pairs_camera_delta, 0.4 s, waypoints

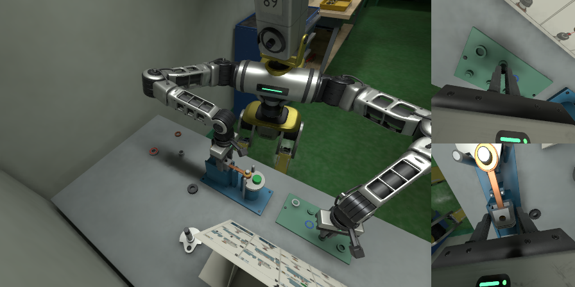R 36 71 770, 6 66 75, -57 64 -52, 56. L 364 297 663, 6 66 75, -97 -14 20, 10. Base. Camera 764, -5 -66 -75

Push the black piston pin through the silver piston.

R: position x=-4 y=-21 z=-28 rotation rx=-0.3 ry=+0.3 rz=+0.1 | L: position x=-9 y=-25 z=-19 rotation rx=-0.1 ry=-0.1 rz=+0.0 grip=-10 | base forward=+0 left=+0 turn_left=+0.0
